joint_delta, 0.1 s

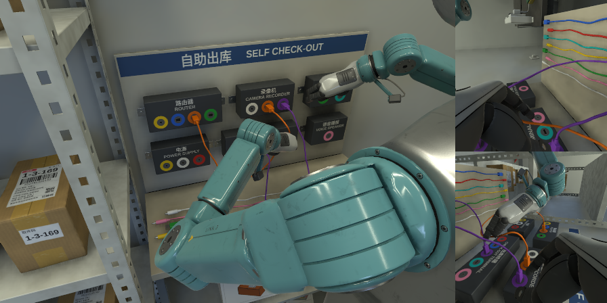R joints 76 44 -57 124 55 -62 -27, 533 -95 315, 75 -4 -66, 6 100 1, 11, tips 15 28 124, 15 66 125, 6 43 74. L joints 46 25 -46 110 44 -56 -57, 543 20 172, 74 -11 -66, 13 99 -2, 28, tips 15 -18 126, 14 -78 128, 6 -44 74. Torso joints 285. Base. Camera -62 400 625, 78 -30 -54, -38 -93 -2

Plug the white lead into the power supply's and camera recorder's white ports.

R500500500500500500500501t500500500i500500500m500500499 L500500500500500500500542t500531497i501472496m500500500
